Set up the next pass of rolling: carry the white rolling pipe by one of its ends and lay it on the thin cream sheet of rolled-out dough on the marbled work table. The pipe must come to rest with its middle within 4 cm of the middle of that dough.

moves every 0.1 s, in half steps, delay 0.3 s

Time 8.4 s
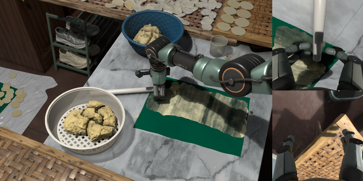C551 R720709471500600500407500463126t500425646i512574647m488574647e758669404 L509732439499600507495493600033t500526629i512476629m488476629e561648380

Lt500498500m500503501
Lt500497500i500503502m500503502
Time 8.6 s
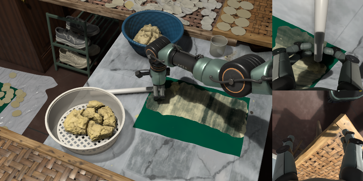C551 R719709471500600500407500463126t500425646i512574647m488574647e758669404 L509732439499600506495494600027t500522629i512478629m488478629e561648380

Lt500496500i500503502m500503502
Lt500501500i500503502m500503502
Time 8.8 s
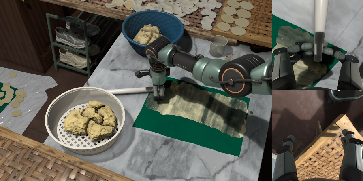C551 R719709471500600500407500463126t500425646i512574647m488574647e757669404 L509732439499600506495494600023t500521629i512481629m488481629e561648380

Lt500500499i500499501m500499501
Lt500492496i500505498m500505498
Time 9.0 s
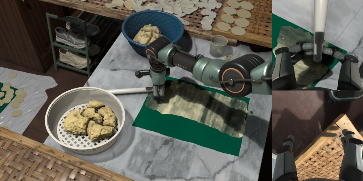C551 R719709471500600500407500463126t500425646i512574647m488574647e757669404 L509732439499600506495494600019t500520630i512484629m488483629e561648380

Lt500483491i500511495m500510495
L504502497t500479487i500515492m500515492
L503486499500500500500
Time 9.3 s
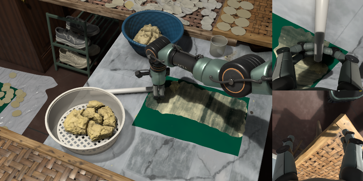C551 R719709471500600500407500463126t500425646i512574647m488574647e757669404 L509732439499600506495493600019t500520630i512485630m488484630e561648380

L504466500499500502500t500483489m500514493
L504436502499500506500i500515493
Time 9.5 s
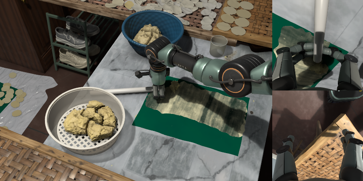C551 R719709471500600500407500463126t500425646i512574647m488574647e757669404 L509733439499600506495494600014t500517628i512485629m488485629e561648380

L511416501497500510500
L524414497497500510500
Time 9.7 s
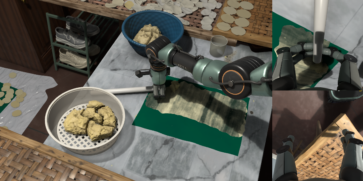C551 R719709471500600500407500463126t500425646i512574647m488574647e757669404 L509731439499600506495494600013t500516627i512485629m488485628e561649380

L541430490495500509500
L544458485496500507500
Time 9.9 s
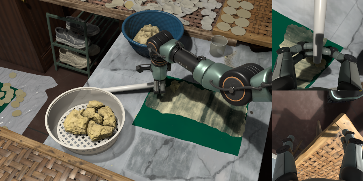C551 R719709471500600500407500463126t500425646i512574647m488574647e758669404 L510724440496600505496494600013t500515627i512485630m488485628e562652376

L537480486
L521494491
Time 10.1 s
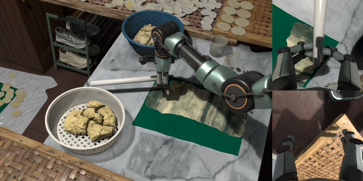C551 R719709471500600500407500463126t500425646i512574647m488574647e758669404 L512716439493600504496495600013t500515627i512485630m488485628e563655373

hold
hold
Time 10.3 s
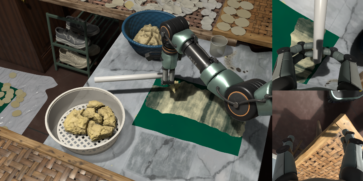C551 R719709471500600500407500463126t500425646i512574647m488574647e758669404 L516712438491600503496496600013t500515627i512485630m488485628e565659369

hold
L516498491
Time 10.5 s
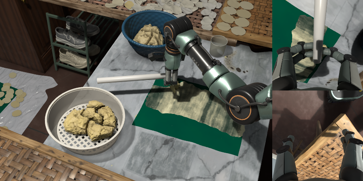C551 R719709471500600500407500463126t500425646i512574647m488574647e758669404 L519712437490599503496496600013t500515627i512485630m488485628e566661368

L535498480
L560498468499504502500
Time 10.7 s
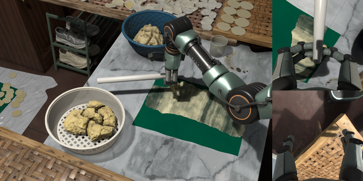C551 R719709471500600500407500463126t500425646i512574647m488574647e758669404 L519712437491600503496497600013t500515627i512485630m488485628e566661368

L579498463499508502500
L591498456497512501500
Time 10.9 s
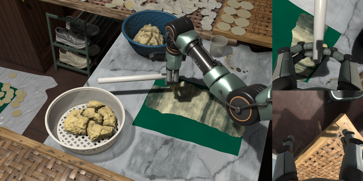C551 R719709471500600500407500463126t500425646i512574647m488574647e758669404 L521712436491600503496497600013t500515627i512485630m488485628e566661367

L596500456498516499500
L594500455498518499500
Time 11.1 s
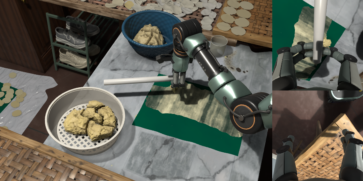C551 R719709471500600500407500463126t500425646i512574647m488574647e758669404 L527712433490599503498497600013t500515627i512485630m488485628e568665363

L594502455498518499500
L592504454496518500500
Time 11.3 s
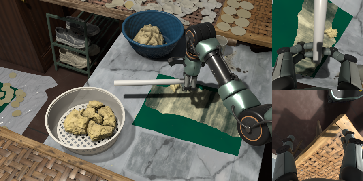C551 R719709471500600500407500463126t500425646i512574647m488574647e758669404 L537712428490599503502498600013t500515627i512485630m488485628e573670357

L592508454496516500500
L591516456498514499500
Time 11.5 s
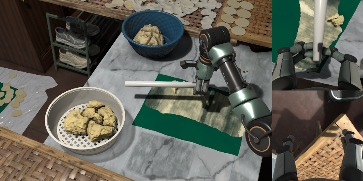C551 R719709471500600500407500463126t500425646i512574647m488574647e758669404 L547712424490599503509498600013t500515627i512485630m488485628e578673351

L588528458498512499500
L571552465498508499500
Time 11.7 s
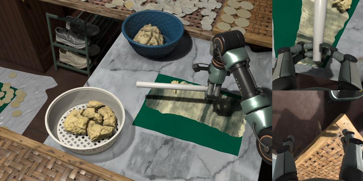C551 R719709471500600500407500463126t500425646i512574647m488574647e757669404 L556713419490599502516499599013t500515627i512485630m488485628e585677347

L549568476
L525566486
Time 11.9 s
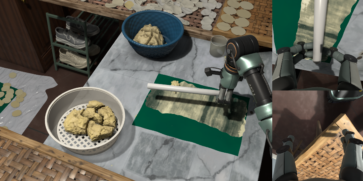C551 R719709471500600500407500463126t500425646i512574647m488574647e757669404 L566715415491600502520500598013t500515627i512485630m488485628e593680342

L508550493
L500538496
